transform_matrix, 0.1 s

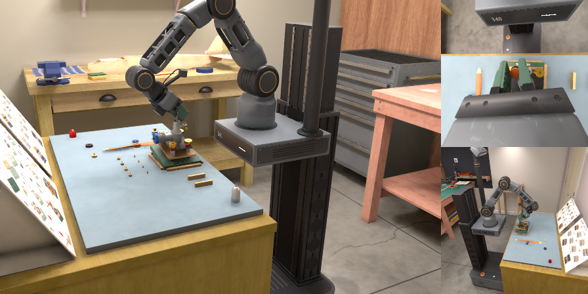R 366 33 172, -73 -11 -68, -15 99 0, 18. Base. Camera 849 1287 550, -42 -84 -34, -90 44 2
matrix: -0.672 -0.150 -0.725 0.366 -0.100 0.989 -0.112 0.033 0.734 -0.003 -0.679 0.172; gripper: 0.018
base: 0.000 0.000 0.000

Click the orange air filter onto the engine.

matrix: -0.661 -0.166 -0.732 0.362 -0.109 0.986 -0.125 0.040 0.743 -0.003 -0.670 0.163; gripper: 0.000
base: 0.000 0.000 0.001
